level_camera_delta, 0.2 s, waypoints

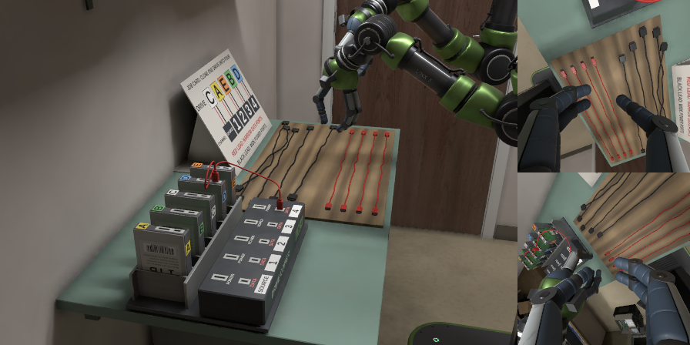R 211 367 1354, -33 92 -19, 70 38 61, 31, tips 0 -25 145, 12 23 147, -12 24 146. L 172 467 1273, -10 100 3, -75 -9 66, 35, tips 0 27 145, 12 -26 147, -12 -26 146. Base. Camera 690, -1 43 90, 100 2 0

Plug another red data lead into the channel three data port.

R499500501500501500501t500500500i500501500m500500500 L510560530499499499494t500498500i500502500m500502500 B500500500
